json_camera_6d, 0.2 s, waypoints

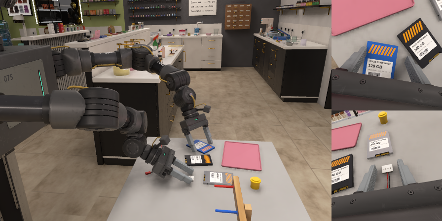R 78 217 871, 87 50 2, -18 34 -92, 46. L 149 142 1061, 34 94 -5, -77 25 -59, 86. Camera 524, -3 -94 -34
{"right": {"position": [0.078, 0.217, 0.871], "rotation": [0.462, -0.799, -0.386, -0.179, 0.342, -0.923], "gripper": 0.046}, "left": {"position": [0.149, 0.142, 1.061], "rotation": [0.536, -0.241, -0.809, -0.771, 0.250, -0.585], "gripper": 0.086}}

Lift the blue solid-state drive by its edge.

{"right": {"position": [0.079, 0.218, 0.872], "rotation": [0.463, -0.798, -0.385, -0.178, 0.342, -0.923], "gripper": 0.046}, "left": {"position": [0.149, 0.144, 1.062], "rotation": [0.543, -0.236, -0.806, -0.772, 0.237, -0.590], "gripper": 0.083}}
